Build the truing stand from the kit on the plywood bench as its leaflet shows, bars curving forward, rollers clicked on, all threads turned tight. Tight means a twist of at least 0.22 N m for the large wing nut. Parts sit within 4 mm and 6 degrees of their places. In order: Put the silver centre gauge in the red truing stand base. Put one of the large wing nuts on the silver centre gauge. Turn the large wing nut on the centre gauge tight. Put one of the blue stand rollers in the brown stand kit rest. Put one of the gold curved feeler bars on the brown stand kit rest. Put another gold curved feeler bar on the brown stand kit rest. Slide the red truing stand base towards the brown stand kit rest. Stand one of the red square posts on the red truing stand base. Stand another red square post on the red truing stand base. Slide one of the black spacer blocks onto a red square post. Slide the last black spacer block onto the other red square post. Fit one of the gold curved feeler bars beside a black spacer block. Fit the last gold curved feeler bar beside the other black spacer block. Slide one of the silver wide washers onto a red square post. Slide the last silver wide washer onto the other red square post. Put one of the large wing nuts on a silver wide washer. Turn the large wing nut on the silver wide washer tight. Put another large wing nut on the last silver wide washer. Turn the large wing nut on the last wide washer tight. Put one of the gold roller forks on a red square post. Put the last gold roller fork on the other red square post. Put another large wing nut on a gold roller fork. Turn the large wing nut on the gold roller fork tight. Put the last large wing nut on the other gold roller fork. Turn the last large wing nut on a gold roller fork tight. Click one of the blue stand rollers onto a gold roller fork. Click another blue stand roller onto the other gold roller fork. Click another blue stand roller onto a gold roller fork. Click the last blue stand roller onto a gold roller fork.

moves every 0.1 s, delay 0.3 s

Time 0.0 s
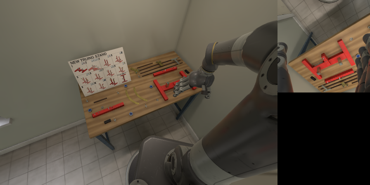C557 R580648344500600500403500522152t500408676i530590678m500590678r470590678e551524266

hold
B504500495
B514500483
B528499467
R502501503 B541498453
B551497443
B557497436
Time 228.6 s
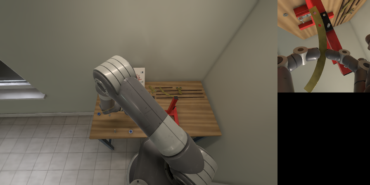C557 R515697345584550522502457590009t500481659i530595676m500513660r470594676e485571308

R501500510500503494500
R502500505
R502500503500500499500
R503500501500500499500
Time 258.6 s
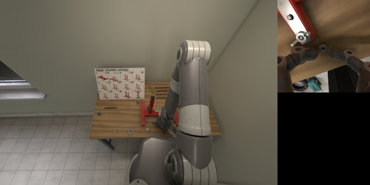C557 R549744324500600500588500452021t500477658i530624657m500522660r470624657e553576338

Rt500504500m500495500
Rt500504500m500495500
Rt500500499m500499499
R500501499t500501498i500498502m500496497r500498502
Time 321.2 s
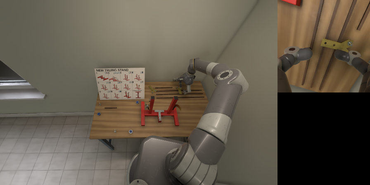C557 R604727407494599489468509594043t500466658i530623659m500532660r470623659e604607330

R501508513502458501500
R501508510502459501500e496514504
R500507507501464501500e498512501
R501505504501470502500
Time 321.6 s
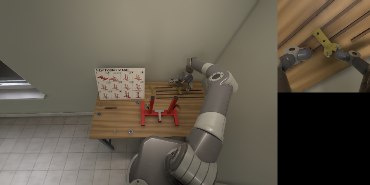C557 R605730414499600492418504557043t500466658i530623659m500532660r470623659e600613333

R500503502501478501500
R500503500500487500500
R500501500500494500500
hold
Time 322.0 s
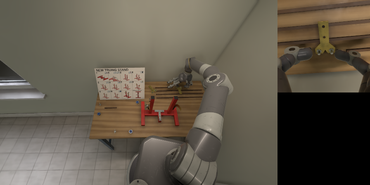C557 R605733417500600493400501509043t500466658i530623659m500532660r470623659e598618335

hold
hold
R499511498t500506500i500502498m500496500r500502498
R498523496m500495500
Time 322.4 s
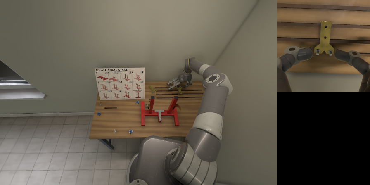C557 R605733417501600493400501500043t500466658i530623659m500532660r470623659e598619335

R498524496499500501500t500506500m500495500
R499518497m500495500r500502498
R499512498t500503500m500495500
R499507499m500495500
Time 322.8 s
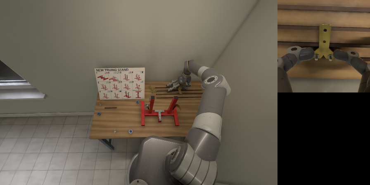C557 R604739416500600492400501500035t500470658i530622659m500528660r470622659e598622335

Rt500503499m500495500
Rt500504499m500495500
Rm500495500
Rt500504500m500495500
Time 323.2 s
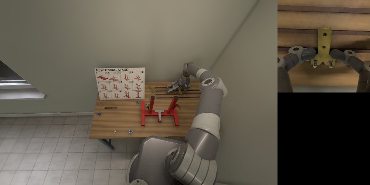C557 R604744415500600492400500500026t500473659i530622660m500523660r470622660e596626335

Rt500504500m500495500
Rt500504500m500501500
Rt500501499m500497498
Rt500504497i500499500m500491495r500500499
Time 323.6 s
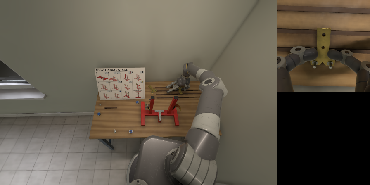C557 R604744415500600492400500500017t500477658i530622660m500517660r470622660e597626335

Rt500505496i500495504m500488494r500495504
Rt500503498i500492506m500492497r500492506
Rt500504497i500494505m500492496r500493506
R501499500t500505497i500496503m500491495r500493505
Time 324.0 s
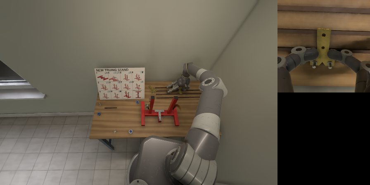C557 R604744415500600492400500500016t500477658i530619662m500517660r470620661e597626335

R501498501t500507496i500499501m500489494
R500494501i500498501m500488494r500495504
R500490500499503499500t500508496m500487493r500493505
R500488499497512500500t500509495m500486492r500494504
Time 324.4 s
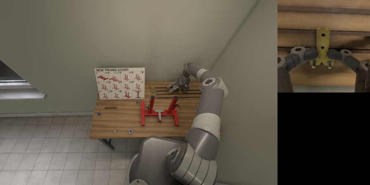C557 R604744415499600492400499500016t500477658i530610669m500516660r470613666e597626335

R499488498494521502500t500510495m500485492r500498501
R498486493490531503500
R497483488486538504500i500504497r500499500
R496480484484541503500r500496502
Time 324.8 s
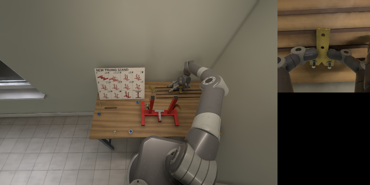C557 R604739415498599489401499512016t500477658i530604673m500516660r470606671e597624336

R494480480483541502500
R493478477482540501500r500495503
R493478475480539500500e508500494
R493477474479539500500
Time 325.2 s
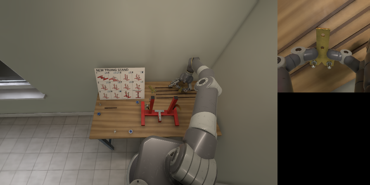C557 R602732409483595475424503564016t500477659i530602674m500516660r470604672e592629338

R493477473477538499500
R492476472476537499500
R491476472475536500500
R492475471473535500500
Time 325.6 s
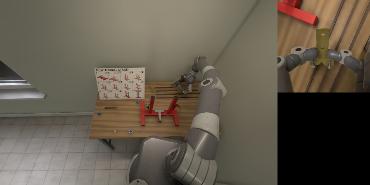C557 R598722399464586464473527592016t500477659i530602674m500516660r470600675e596627336

R492476470471534500500
R492476471470532500500
R492477471469531500500e523488480
R491477471467530501500e523489479
